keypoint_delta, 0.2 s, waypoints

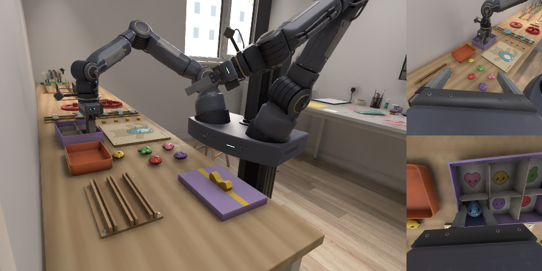R -390 303 828, 0 100 0, -60 0 80, 37. L -12 93 675, -83 53 18, 25 6 97, 110. Base. Camera 1115, 2 32 95, 100 -7 0

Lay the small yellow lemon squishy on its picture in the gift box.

R500494500500500500500500500 L500500500500500500500500500 B500500500
